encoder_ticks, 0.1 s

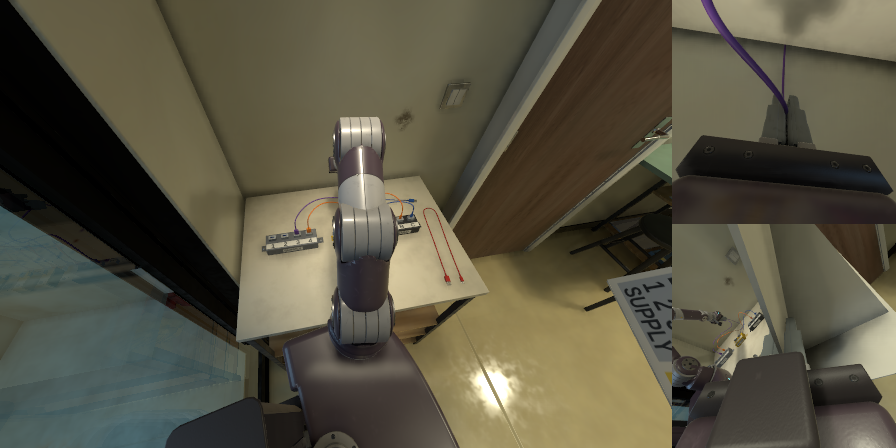R joints 41 18 27 86 -109 -93 77, 468 -265 334, 43 88 -22, 72 -48 -49, 7. L joints 72 32 23 82 105 -4 -102, 231 755 148, 14 65 -75, -97 22 1, 6. Torso joints 712. Base. Head 70 52. Camera -32 72 741, 21 58 -79, 94 -34 0
2517,2253,2350,3030,804,994,2927,7,2865,2414,2310,2984,3247,2001,888,6,712,0,0,2048,2844,2640

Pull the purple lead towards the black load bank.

2518,2255,2352,3031,810,988,2921,0,2865,2414,2311,2983,3247,2001,889,0,712,0,0,2048,2843,2640
